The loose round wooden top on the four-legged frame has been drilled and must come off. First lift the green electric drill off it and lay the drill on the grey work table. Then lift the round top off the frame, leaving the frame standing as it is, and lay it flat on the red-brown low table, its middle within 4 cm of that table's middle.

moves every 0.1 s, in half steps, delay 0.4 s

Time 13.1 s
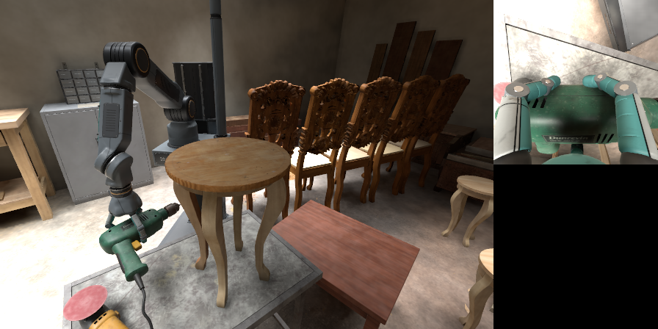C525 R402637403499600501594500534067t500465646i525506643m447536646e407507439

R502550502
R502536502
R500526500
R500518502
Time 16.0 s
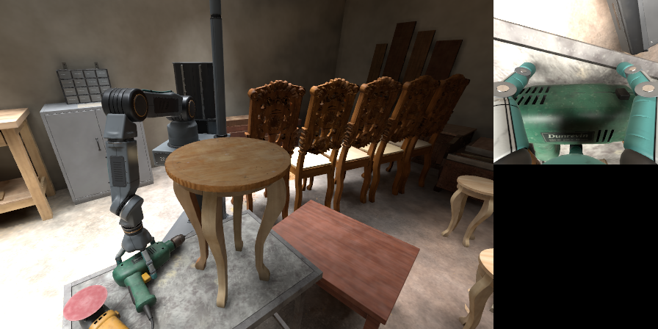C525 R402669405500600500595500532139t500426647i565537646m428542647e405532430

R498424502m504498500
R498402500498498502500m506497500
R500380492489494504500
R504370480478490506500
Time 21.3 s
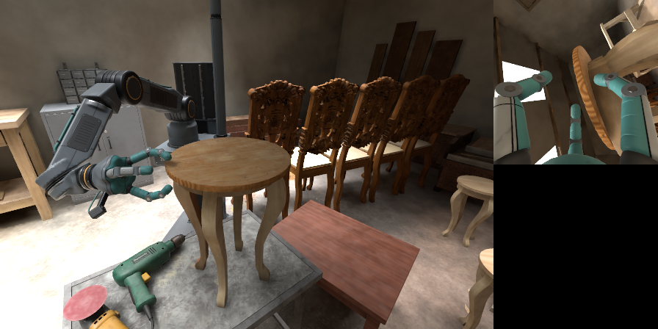C525 R452556363598486488518549585067t500452647i533519647m467519647e401519434

R518498502t500512500i488493500m511493500
Rt500512500i499500499m506497499
R505494503t500512500m505497499
R501492504t500508500i495498498m503499499
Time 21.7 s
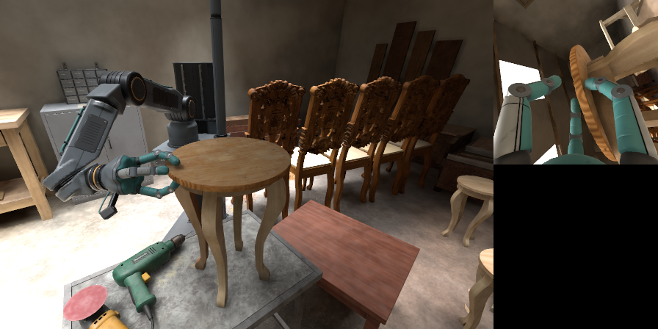C525 R458556363599486491515550586033t500470647i520511648m482511647e405520433

R499492504t500503497i483491494m510494495
R499492504t500510492i472485485m520489486
R497492504t500518487i464480474m529484476
R489490506t500513492i470484480m522492485
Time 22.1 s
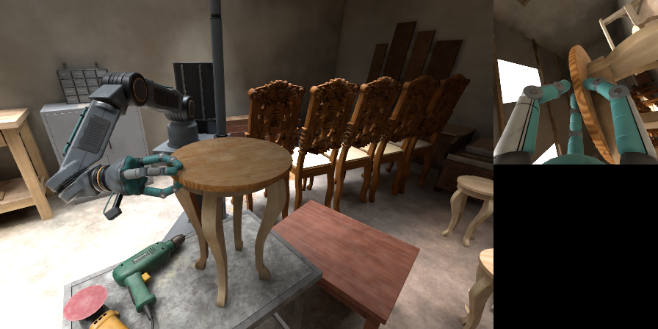C525 R459556362599486491515550586019t500483647i520511648m489506647e406521433

R477486512m519495487
R464486517t500513492i467482477m522493484
R453486521t500516490i465481474m524492481
R448490524t500517489i463480472m525491479
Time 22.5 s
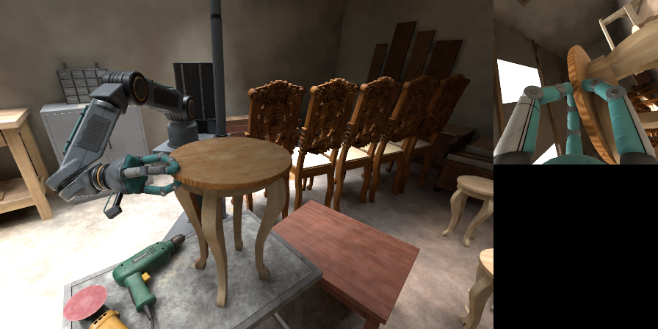C525 R459555363599486491515550586009t500487643i516508647m494498642e406520433

R444492525
R443494527
R443498527500498498500
R446502526
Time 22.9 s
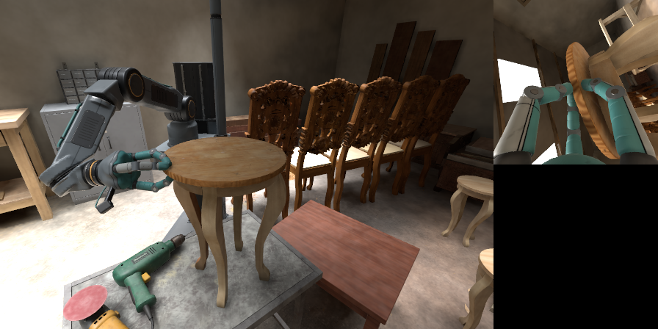C525 R453554365599487491515550585009t500487643i517508647m494498642e403517435

R450506524
R457508520
R468510516
R482506511
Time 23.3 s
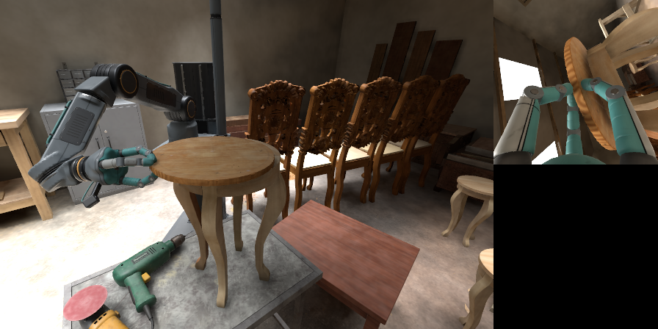C525 R444553369599487491515550585009t500488642i517507647m495497642e397515437

R493502507
hold
R499496504500498498500
R499496504
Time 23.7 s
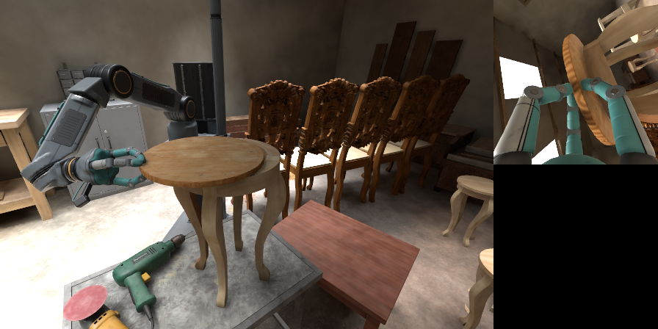C525 R437555372599487491515550586009t500488642i517507647m495497642e393515438

hold
hold
hold
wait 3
R501498504t500513492i466483476m520492483
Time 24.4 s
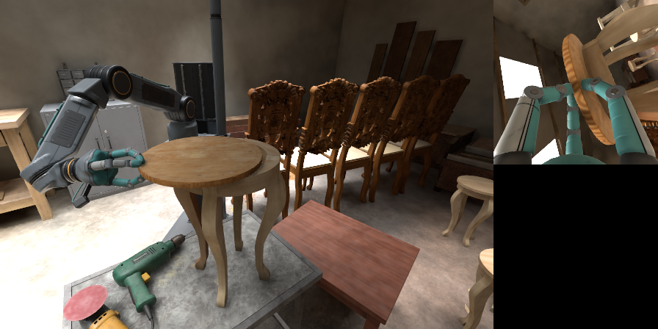C525 R436556373599486491514549586009t500488642i517507647m495497642e392516438

Rt500500499i483493490m504501496
Rt500485503i503505498m484513503
Rt500480504i511509500m476517505
R500496502500500500500t500480504i513510500m475519505
Rt500491502m487511503
Rt500498500i504502500m497505500
R500498502t500501500i500500501m501501500
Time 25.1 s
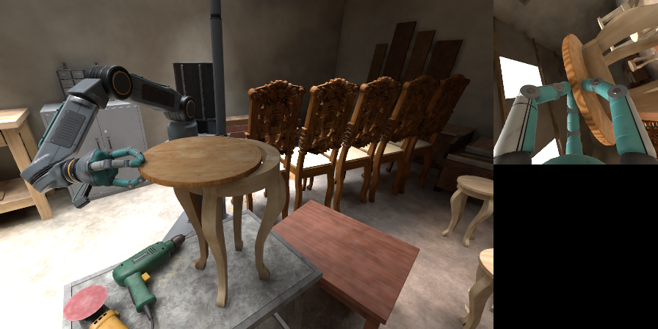C525 R436556373599486492514549586021t500479644i519509646m487503643e392516438

R502498511
R503498525i499500500
R506498542
R509498557
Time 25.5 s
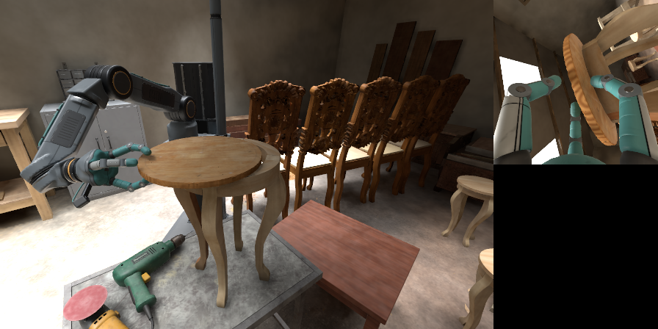C525 R436556373599486491514549586052t500466647i530517646m471517647e392516438

R511496568
R512496572
R511496566
R509498555
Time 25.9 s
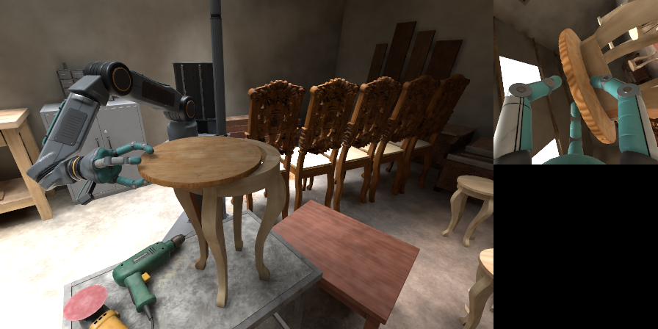C525 R437556378599486491515549586051t500467647i529517647m471517647e392511440

R506498540
hold
hold
hold
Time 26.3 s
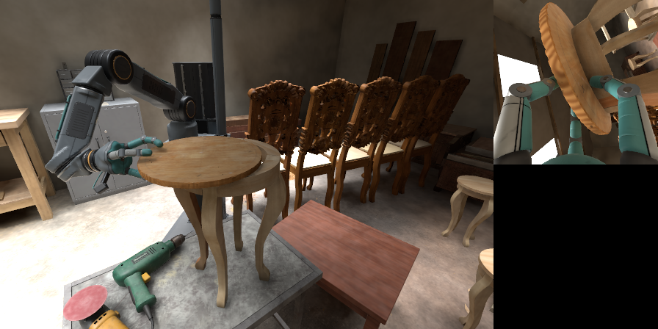C525 R439556388599486491515549586051t500467647i529517647m471517647e392505443

hold
hold
hold
R500500500
hold
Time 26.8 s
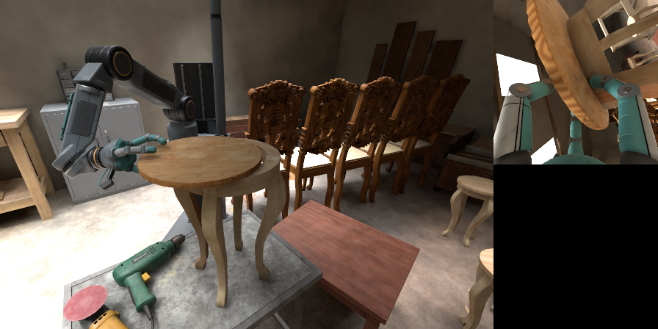C525 R440556392599486491514549586051t500467647i529517647m471517647e393503444

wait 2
R501498504t500505500i496497500m504498500
hold
R501498506t500505500i496497500m504498500
R501498504t500505500i496498500m504497500
R501498504t500505500i496498500m504497500
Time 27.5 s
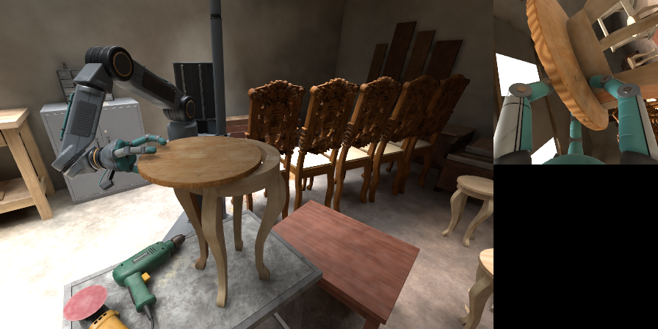C525 R440556392599486491514549586050t500467647i529517647m471517647e393503444

Rt500505500i496498500m504498500
R500496502t500505500i496497500m505498500
R500494502t500505500i496497500m504498500
Rt500505500i495498500m504497500
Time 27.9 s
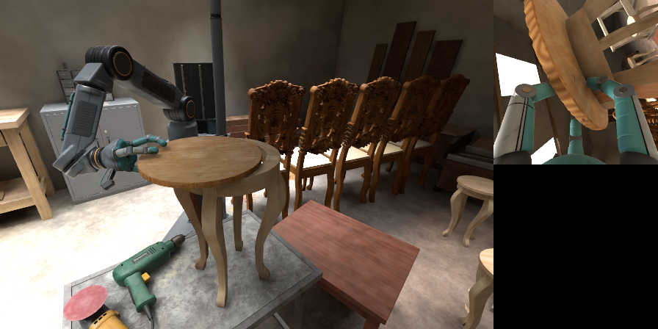C525 R440556392599486491514549586036t500475647i523513647m477513647e393503444

R500494502t500505500i499500500m504497500
Rt500505500m504497500
R500492502t500505500m505498500
R500484502500500498500t500505500i499499499m505498500
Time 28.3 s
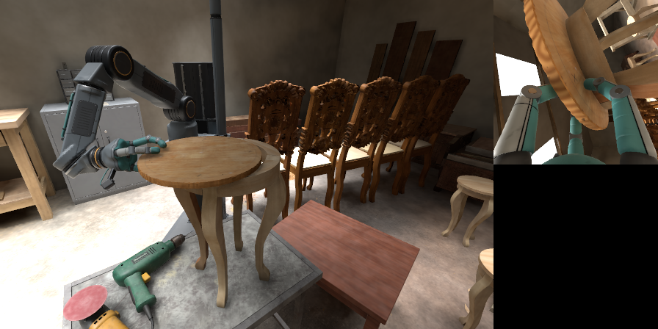C525 R440556392599486491514549586027t500480647i520511647m481511647e393503445

R500472502499500496500t500504500m505498500
R502456502499500494500t500501500i496498499m503498500
R502442502500500492500t500506496i487493494m508495495
R500432502498500489500t500514491i475486487m518489487
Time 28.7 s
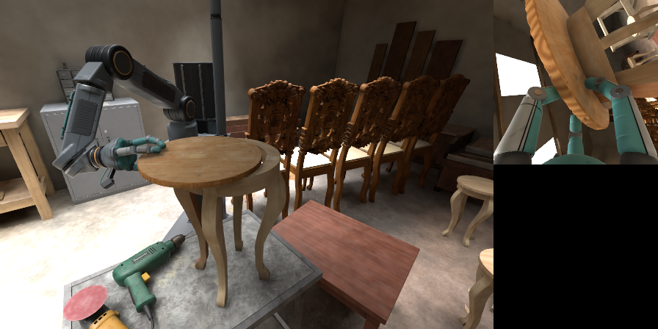C525 R440555392599486491514549586020t500487647i522512648m486508647e393502445

R500428502498500489500t500522485i466480477m526485477
R498430502498500487500t500519487m522487481
R499432504498500489500t500521486i466479477m524487479
R499442504498500487500
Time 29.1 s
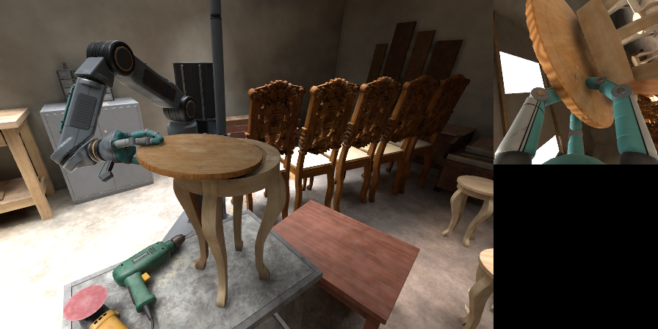C525 R440546392598482492516549586010t500493644i521513647m495503643e394498447

R501454504
R500472502500500490500t500520486
hold
hold
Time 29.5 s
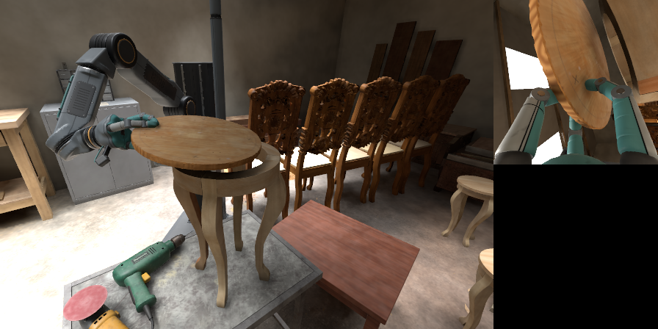C525 R440535392597478492518549585008t500494644i520513646m495503643e395493451

hold
hold
R519496496499502494500
R539492490498502491500
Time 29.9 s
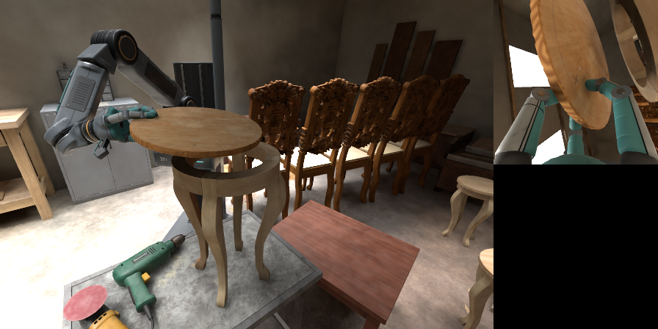C525 R440532392597476492519548585008t500494644i520513646m495503643e395492451

R568474489500504492500
R588454498499504494500
R610432512500504498500
R623424527500504500500
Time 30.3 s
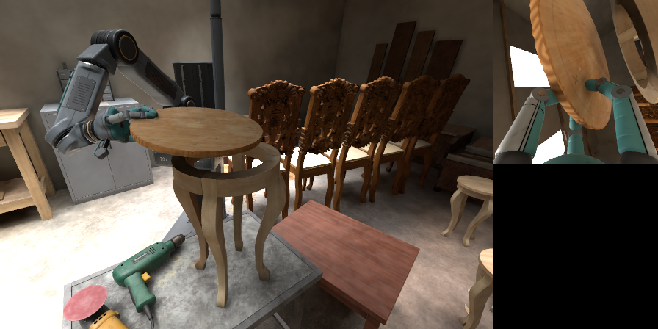C525 R441532392597476491520548585008t500494644i520513646m495503643e396492451

R633432539500502502500
R639446549500500502500
R644464552500498500500
R648476557500496498500
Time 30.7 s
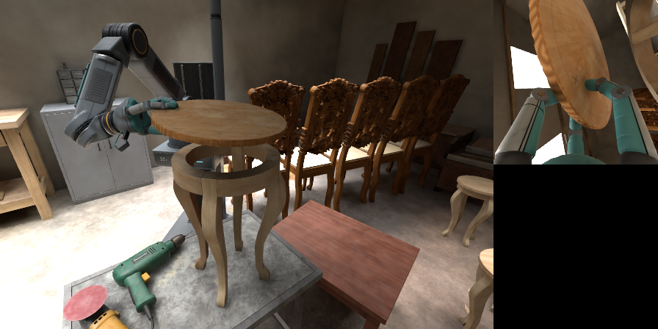C525 R457525391596475489522548585008t500494644i520513646m495503643e404487453

R647488559
R646494563498496498500
R644498566498498498500
R643500570498500500500
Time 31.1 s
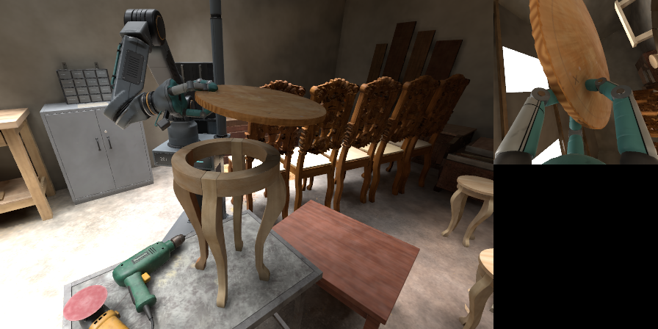C525 R484516400597478489520549585008t500494644i520513646m495503643e421476464

R642502574500502500500
R642502576500504502500
R639504578500504502500
R637508579501504504500
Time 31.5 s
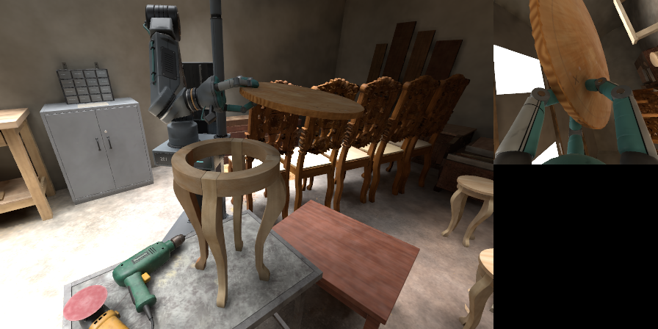C525 R506516409597479491519549585008t500494644i520513646m495503643e430474468

R635512579501504506500
R633518580501504506500
R631530580501502506500
R627544579501500506500
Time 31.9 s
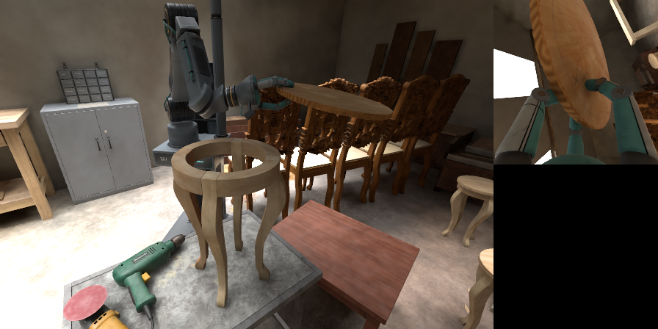C525 R531518421598483489519549585008t500494644i520513646m495503643e443471475

R619562575501498506500
R612580570501498504500
R601596564500496502500
R591612555500496502500
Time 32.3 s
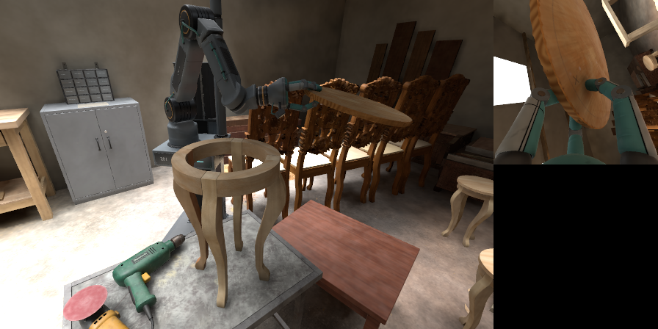C525 R554523434598489487517549585008t500494644i520513646m495503643e454472482

R578624549498494500500m524487479
R567632542498494498500
R554640538499492496500
R544644536499492496500
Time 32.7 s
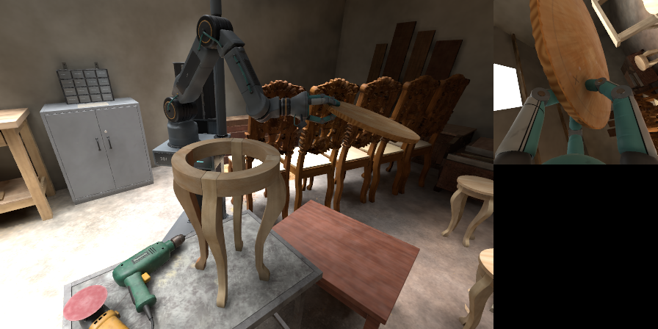C525 R573537446599494488513549586008t500494644i520513646m495503643e469479485

R536646536
R531646537499496496500
R526646540500496498500
R524648542500498498500
